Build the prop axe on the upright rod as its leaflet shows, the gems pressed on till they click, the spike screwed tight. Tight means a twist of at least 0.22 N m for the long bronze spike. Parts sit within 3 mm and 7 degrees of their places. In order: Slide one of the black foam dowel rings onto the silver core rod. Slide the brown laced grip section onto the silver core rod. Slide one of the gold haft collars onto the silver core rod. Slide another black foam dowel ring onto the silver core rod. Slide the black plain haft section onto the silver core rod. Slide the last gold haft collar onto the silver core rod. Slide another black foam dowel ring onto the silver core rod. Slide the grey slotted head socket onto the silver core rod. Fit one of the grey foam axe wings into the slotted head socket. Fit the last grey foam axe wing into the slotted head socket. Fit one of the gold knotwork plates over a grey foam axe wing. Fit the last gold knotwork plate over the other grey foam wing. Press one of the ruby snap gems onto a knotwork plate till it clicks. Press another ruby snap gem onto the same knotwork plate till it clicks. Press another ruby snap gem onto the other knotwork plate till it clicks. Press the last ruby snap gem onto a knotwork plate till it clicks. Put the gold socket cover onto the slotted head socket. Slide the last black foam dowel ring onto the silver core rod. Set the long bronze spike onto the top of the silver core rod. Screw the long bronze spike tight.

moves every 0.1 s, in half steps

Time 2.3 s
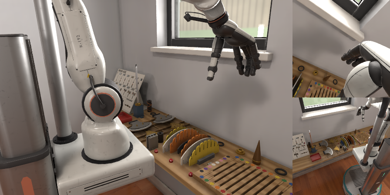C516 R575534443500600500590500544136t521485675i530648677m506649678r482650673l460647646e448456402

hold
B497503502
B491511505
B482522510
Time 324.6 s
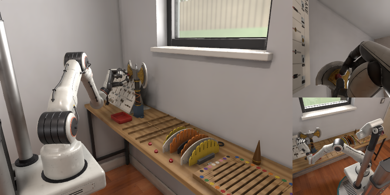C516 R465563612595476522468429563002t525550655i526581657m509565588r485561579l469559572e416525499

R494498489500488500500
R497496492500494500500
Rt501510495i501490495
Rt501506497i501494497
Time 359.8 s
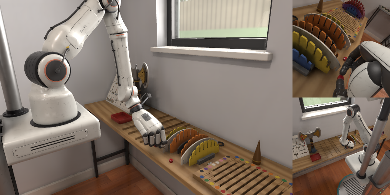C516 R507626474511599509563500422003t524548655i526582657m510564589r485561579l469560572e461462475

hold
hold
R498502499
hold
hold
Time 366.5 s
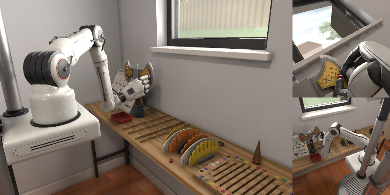C516 R497564577556486581567451445003t524548655i526581657m510564589r485561579l468560572e435496509

hold
hold
hold
hold
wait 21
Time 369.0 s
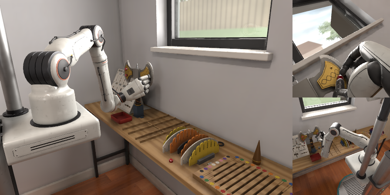C516 R497564577556486581567451445003t524548655i526581657m510564589r485561579l468560572e435496509

hold
hold
hold
hold
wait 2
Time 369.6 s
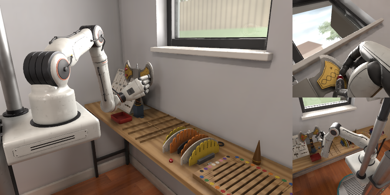C516 R497564577556486581567451445003t524548655i526581657m510564589r485561579l468560572e435496509

hold
R498498496500502500500t501506498
R497498495500506500500
R492498493500510500500
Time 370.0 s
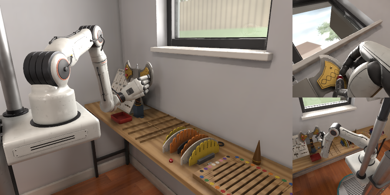C516 R497564576559486580565450443003t525548655i526581657m510564589r485561579l468560572e434496509

R488496492500516500500
R484496491500520500500
R479498490500524500500t501507497i501494497
R481498491501522498500t501509496i501493496
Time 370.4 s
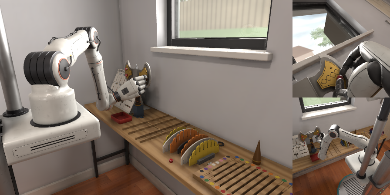C516 R494564574571487570556450434003t524548655i526581657m510564589r485561579l468560572e428498511

R484496494501518498500t501510496i502491496
R490498496500512500500t501511496i502490495
R493498496500506500500t501512495i502489494
hold
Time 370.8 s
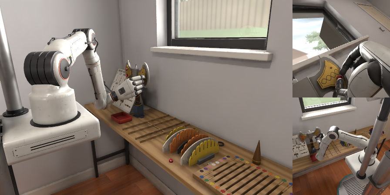C516 R492564573576487564550450430003t524548655i526581657m510564589r485561579l468560572e425499511

Rt501509496i501491495
Rt501506498i501494497
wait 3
R500496497
R500496497501502498500
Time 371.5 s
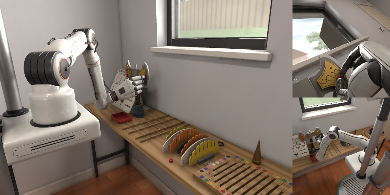C516 R492564573576486564550450430003t524548655i526581657m510564589r485561579l468560572e425499511

hold
hold
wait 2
Rt500503499i500497499
Rt500501500i500499500
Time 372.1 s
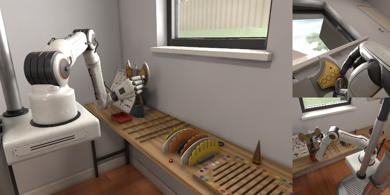C516 R492564573576486563550450429003t524548656i526581657m510564589r485561579l468560572e425500512

Rt500499500i500501500
Rt500498500i500502500
Rt500497500i500503500
Rt500496500i499504500m500500501r500500501l500500501
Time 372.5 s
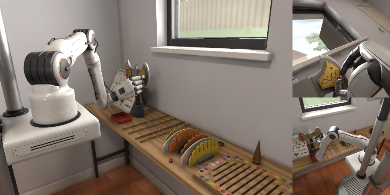C516 R492564573576486563550450429007t524546656i525584657m510564589r485561579l468560572e425500512

Rt500493499i499508499m500499507r500499502l500500504
Rt500496499m500497510r500497508l501498505
Rm499498511r500498505l502496508
Rm499500508r501496506l501498505
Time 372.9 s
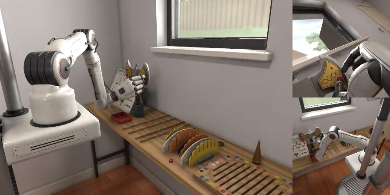C516 R492564573576486563550450429014t524541655i525591656m509561601r486558586l469557580e425500512

Rm500501505r501497505
Rm500501503l500500502
Rt500501500r500500503l500500502
R498498499
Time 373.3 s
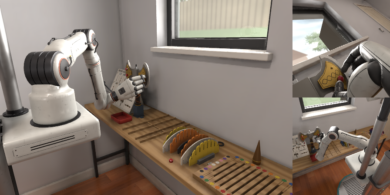C516 R492564573576486563550450429014t524542655i525592656m509562605r486555592l469557582e425500512

Rm500500501r500501502l501500502
R498500499l501499501
R494500495r499501502l501499501
R488498490
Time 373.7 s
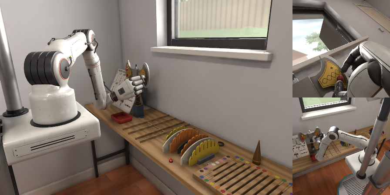C516 R491564573576486563550450429013t524542655i525592656m509562605r486556594l470556584e425500512

R477496480
R465498470502500501500
R462498470
R473498476
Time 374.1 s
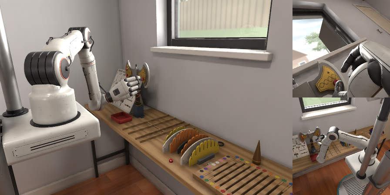C516 R484564568576486564550450429013t524542655i525592656m509562605r486557594l470556584e420498511

R485498487
R495498493
R500498497
hold
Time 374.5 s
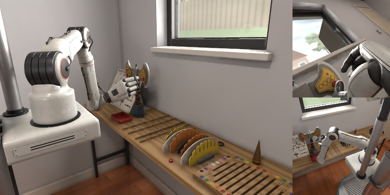C516 R483564567576486563550450429013t524542655i525592656m509562605r486557594l470556584e419497511

hold
R504500490499500502500
R508504478498502506500
R516508461497504513500
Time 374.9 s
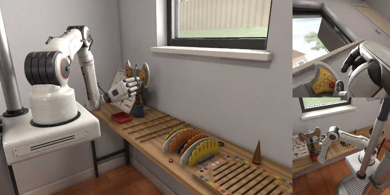C516 R484565564577489563551451429013t524542655i525592656m509562605r486557594l470556584e419496511

R523514446494506519500
R529522430492506525500
R534528418489508531500
R533532412490510533500
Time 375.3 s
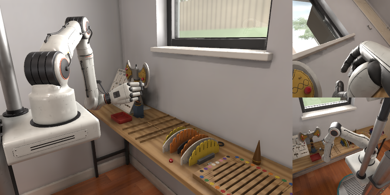C516 R491572548580508559557458429013t524542655i525592656m509562605r486557594l470556584e420486507

R532536411488512535500
R529538411486512535500
R528538413486512535500
R526538412487512534500
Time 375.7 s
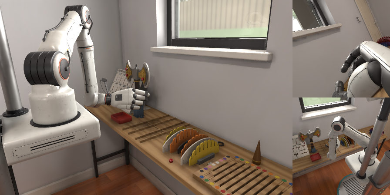C516 R497582528579534551561466428013t524542655i525592656m509562605r486557594l470556584e424475501

R526538412488512535500
R525540410488512535500
R525538410487514534500
R525538410488516532500
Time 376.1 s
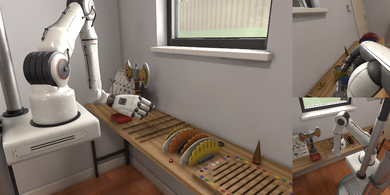C516 R502592508572556541561476425013t524542655i525592656m509562605r486557594l470556584e431467494

R525536410488516532500
R526536409488518532500
R529534409489518531500
R530536410491518529500
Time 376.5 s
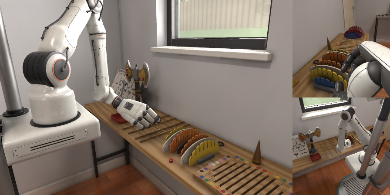C516 R508602487561574528556484419013t524542655i525592656m509562605r486557594l470556584e441461486

R533536410491518529500
R535538411489516531500
R536540412491516532500
R535544414491512532500
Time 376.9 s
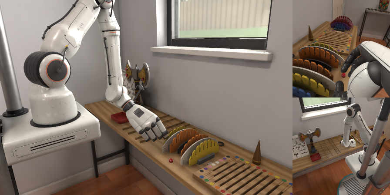C516 R514612468544588517549492413013t524542655i525592656m509562605r486557594l470556584e455458475

R534546418492508530500
R530542431495504527500
R524534444496502523500
R516522463497502516500
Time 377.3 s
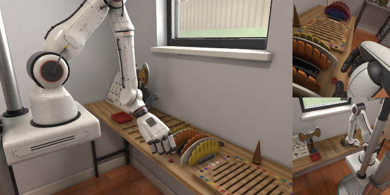C516 R519622454526596514548499412013t524542655i525592656m509562605r486557594l470556584e469460464

R508512478496500510500
R502504491
hold
R498500499
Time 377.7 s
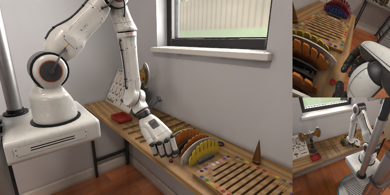C516 R519623452523597513548500413013t524542655i525592656m509562605r486557594l470556584e471460461

hold
R500500500
R503504503
R507510504
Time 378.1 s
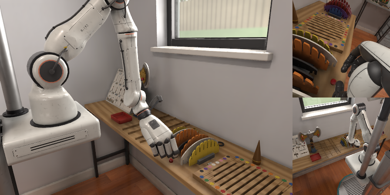C516 R520624452523597512548500412013t524542655i525592656m509562605r486557594l470556584e471461462

R513522506
R516532509
R512534505
R506528502
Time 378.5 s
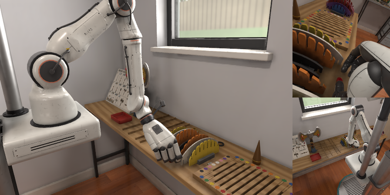C516 R523631454523597512548500412013t524542655i525592656m509562605r486557594l470556584e476467464

R500522500
R498514499
R498506499
hold
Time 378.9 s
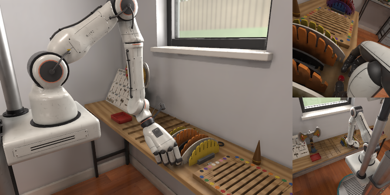C516 R523634454523597512548500412013t524542655i525592656m509562605r486557594l470556584e478471466

hold
Rt500502500i500497500
Rt500505500i500495500
hold
Ri500495500
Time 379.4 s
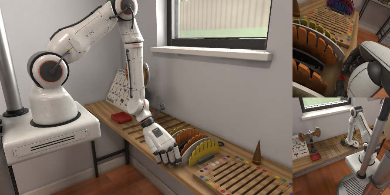C516 R523634454523597512548500412007t524546655i525587657m509562605r486557594l470556584e478471466

Rt500502500i500495500
Rt500502500i501495500
Rt500503500i501495500
Rt500504500i501494500
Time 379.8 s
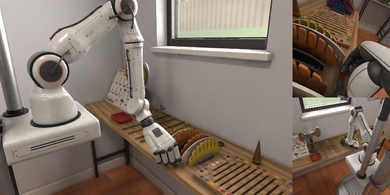C516 R523634454523597512548500412002t524548655i526582658m509562605r486557594l470556584e478471466

Rt500501499i500498499r500501499
Rt501503498i501496497m500500497r500501497l500500498
Rt501506497i501494496m500499495r500500496l501500496
Rt501507497i501493497r500500496
